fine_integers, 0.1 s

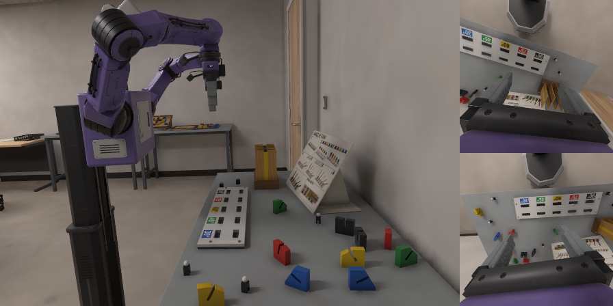R 391 -166 444, 0 0 -100, 0 100 0, 94. L 386 176 407, 0 0 -100, 0 100 0, 94. Base. Camera 399 -1211 472, 4 98 -19, 100 -5 -5
39075,-16564,44426,27,31405,19,9400,38565,17559,40718,-26,31399,14,9400,0,0,0

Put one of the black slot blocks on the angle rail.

39118,-16458,44433,24,31411,5,9400,38606,17645,40695,-26,31405,3,9400,5790,202,762
